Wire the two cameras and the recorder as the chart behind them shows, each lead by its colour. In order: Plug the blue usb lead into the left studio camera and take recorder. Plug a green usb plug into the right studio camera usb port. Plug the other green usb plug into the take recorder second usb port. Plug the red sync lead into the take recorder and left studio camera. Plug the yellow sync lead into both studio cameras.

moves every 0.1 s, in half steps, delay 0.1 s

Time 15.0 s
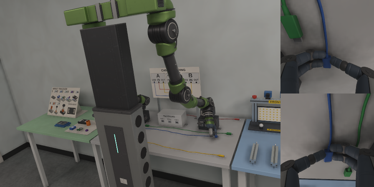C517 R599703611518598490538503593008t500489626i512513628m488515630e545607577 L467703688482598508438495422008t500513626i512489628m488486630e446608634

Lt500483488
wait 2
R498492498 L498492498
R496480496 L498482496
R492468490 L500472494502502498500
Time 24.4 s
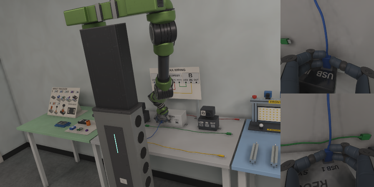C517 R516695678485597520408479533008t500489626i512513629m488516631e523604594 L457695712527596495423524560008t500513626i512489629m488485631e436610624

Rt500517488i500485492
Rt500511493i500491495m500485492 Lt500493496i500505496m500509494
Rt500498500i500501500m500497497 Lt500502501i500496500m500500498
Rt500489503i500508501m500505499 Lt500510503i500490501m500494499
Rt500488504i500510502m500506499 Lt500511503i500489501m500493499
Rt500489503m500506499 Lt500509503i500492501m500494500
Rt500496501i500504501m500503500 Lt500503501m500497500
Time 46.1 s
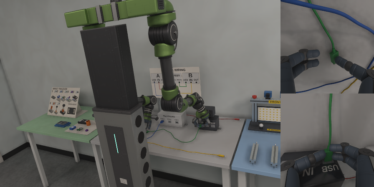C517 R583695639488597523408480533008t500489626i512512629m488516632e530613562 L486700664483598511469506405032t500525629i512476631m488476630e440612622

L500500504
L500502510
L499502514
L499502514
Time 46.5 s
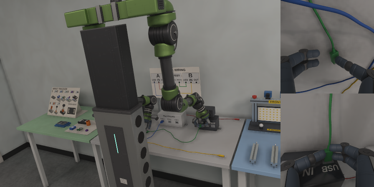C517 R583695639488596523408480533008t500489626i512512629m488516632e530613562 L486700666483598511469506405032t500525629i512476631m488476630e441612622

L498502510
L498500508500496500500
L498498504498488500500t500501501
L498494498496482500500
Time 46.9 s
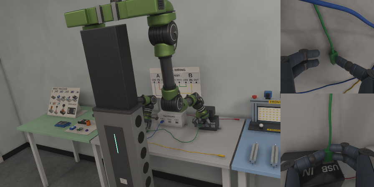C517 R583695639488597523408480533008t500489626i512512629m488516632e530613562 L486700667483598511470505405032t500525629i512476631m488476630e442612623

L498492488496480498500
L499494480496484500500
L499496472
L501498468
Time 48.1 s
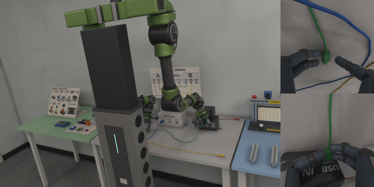C517 R583695639488597523408480533008t500489626i512512629m488516632e530613562 L486700662482598506480502402032t500525629i512476631m488476630e440612622

hold
L500498496508500500500t500496500i500504500m500504500
L502496496518500499500i500505500m500505500
L502494494530500499500t500498500i500501500m500502500
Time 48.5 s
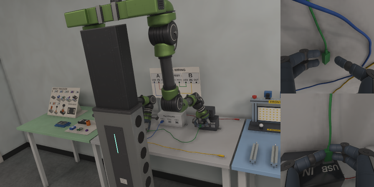C517 R583695639488597523408480533008t500489626i512512629m488516632e530613562 L486699662482598509480505402026t500522629i512479631m488479630e439612621

L502492494538502499500t500495498i500504499m500504499
L502492494544502498500t500499500i500501500m500501500
L502492494548502496500t500496498i500504498m500503499
L502498494546502496500t500501501i500500501m500500501
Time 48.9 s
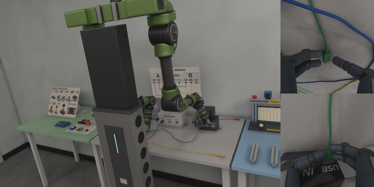C517 R583695639488596523408480533008t500489626i512512629m488516632e530613562 L486698662483594530480526406021t500519628i512482630m488481630e433613615

L502502496542502496500i500499501
L500508500532500497500
L498514502522500497500
L498516506
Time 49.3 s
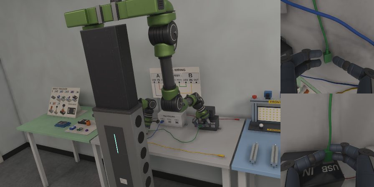C517 R583695639488596523408480533008t500489626i512512629m488516632e530613562 L487699662485587548480544413022t500520629i512481631m488481631e428612613

L496516506
L496512504
hold
hold
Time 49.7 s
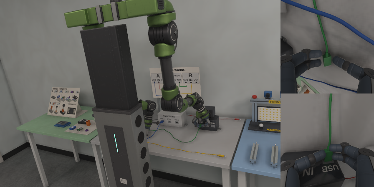C517 R583695639488596523408480533008t500489626i512512629m488516632e530613562 L486701663485586550480547414021t500519628i512481631m488481631e428612613

Lt500501501
hold
Lt500502502
hold
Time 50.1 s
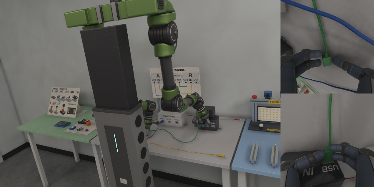C517 R583695639488596523408480533008t500489626i512512629m488516632e530613562 L486701663485586550480546414021t500519628i512481631m488481631e428612613

hold
hold
Lt500502502i500501500m500501500
L498502502t500501501
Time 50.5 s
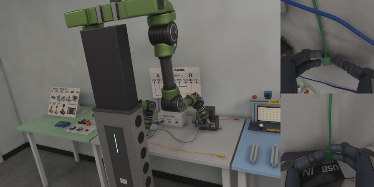C517 R583695639488596523408480533008t500489626i512512629m488516632e530613562 L486701663485586549480546414021t500519629i512481631m488481631e428612613

L498504502t500498500i500503499m500502499
Lm500502499
Lt500498500m500502499
Lt500499500i500502500m500502500
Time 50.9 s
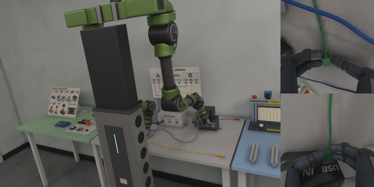C517 R583695639488597523408480533008t500489626i512512629m488516632e530613562 L486702663485586549480546414016t500516628i512484630m488483630e428612613

Lm500502500
Lt500499500
Li500501499
Lm500502499
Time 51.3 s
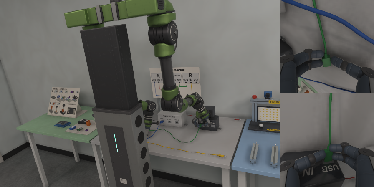C517 R583695639488597523408480533008t500489626i512512629m488516632e530613562 L486702663485586549480546414014t500515628i512485630m488484630e428613613

L498500500494500500500
L498500500486500501500m500502500
L500500502474500503500i500500501
L500500504466500503500
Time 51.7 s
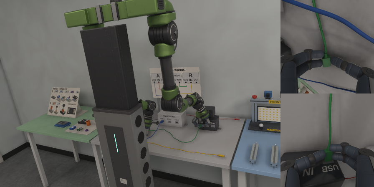C517 R583695639488597523408480533008t500489626i512512629m488516632e530613562 L486702663485588544480541411014t500515628i512485630m488484630e430613613

L500500504458500506500i500501500
L498500504456500506500
L500502504454500504500
L500502504456500504500
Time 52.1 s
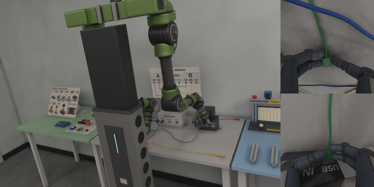C517 R583695639488597523408480533008t500489626i512512629m488516632e530613562 L486702664482596523479519404014t500515628i512485630m488484631e437613618

L500502504464500501500
L500502504472502499500
L498504504480502497500t500499500
L498506504488504494500
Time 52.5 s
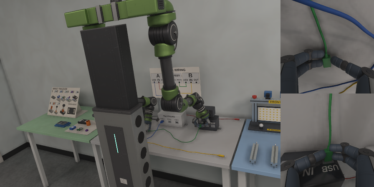C517 R583695639488597523408480533008t500489626i512512629m488516632e530613562 L486703664482598506478502403013t500515628i512486630m488484631e443612624

hold
hold
Li500500501
hold
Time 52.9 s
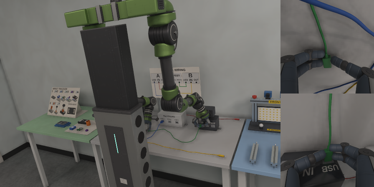C517 R583695639488596523408480533008t500489626i512512629m488516632e530613562 L486703665484599504477500403013t500515628i512486629m488485631e443612625

hold
Lt500494497i500504499m500506497
Lt500486492i500509496m500511494
Lt500480485i500515491m500517490
L498502498500500500500t500481485i500516491m500518490
Lt500482487
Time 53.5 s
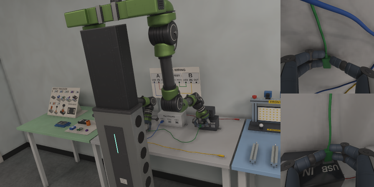C517 R583695639488597523408480533008t500489626i512512629m488516632e530613562 L486704665484599504477500403009t500512626i512487629m488485630e443612625

hold
hold
L498492498
L498482496502502500500
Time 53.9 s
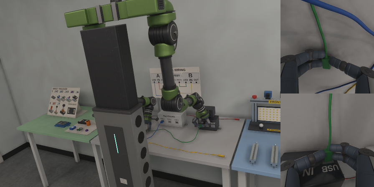C517 R583695639488597523408480533008t500489626i512512629m488516632e530613562 L486703665484599503477500403008t500511625i512488629m488485630e443612625

L498472492504510498500
L497468486508518494500t500486491i500513493m500516491
L495464476510528490500t500489494i500510495m500514493
L495464470513536485500
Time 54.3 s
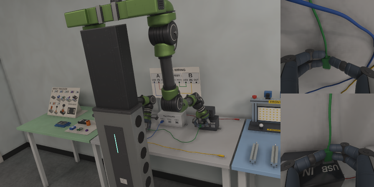C517 R583695639488597523408480533008t500489626i512512629m488516632e530613562 L486699663487599507469503405008t500512626i512488629m488485631e439612621

L497462466513542483500
L499464464513546483500
L503466466511548486500
L509470468512550490500
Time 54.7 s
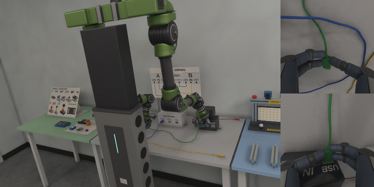C517 R583695639488596523408480533008t500489626i512512629m488516632e530613562 L486694658499599516449513415009t500512626i512488629m488485631e430613613

L515476469508550492500
L521480471506552494500
L527486475504552498500
L531488477504552500500
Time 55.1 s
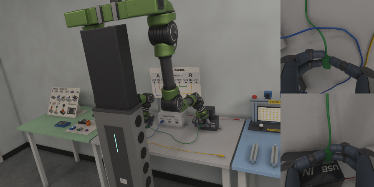C517 R583695639488597523408480533008t500489626i512512629m488516632e530613562 L489690654507598519428518433009t500512626i512488629m488485631e426612611

L535490479502552500500
L535490479502552500500
L535492479502552500500
L535492479502552500500
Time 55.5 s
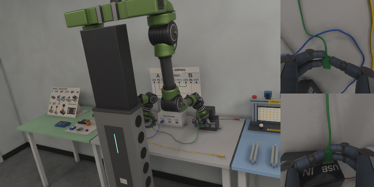C517 R583695639488597523408480533008t500489626i512512629m488516632e530613562 L495689651512598517412519456009t500512626i512488629m488485631e427612613

L537492479502552500500
L539492480502552502500
L541492482502552502500
L544494486502552502500
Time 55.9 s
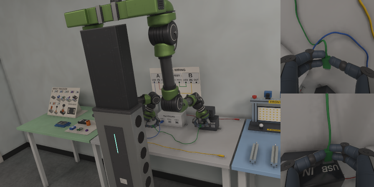C517 R583695639488597523408480533008t500489626i512512629m488516632e530613562 L501688648516598514403519482009t500512626i512488629m488485631e430613614

L546494488500552500500
L550496492500552500500
L556496496502552500500
L560498500502552500500
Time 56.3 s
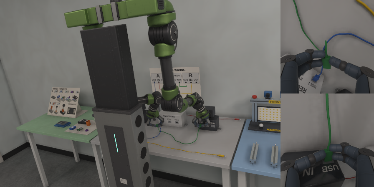C517 R583695639488597523408480533008t500489626i512512629m488516632e530613562 L509687647519598510402518510009t500512626i512488629m488485631e434613616

L566500505502552500500
L572502511502552500500
L579504517502554498500
L583506521502552498500
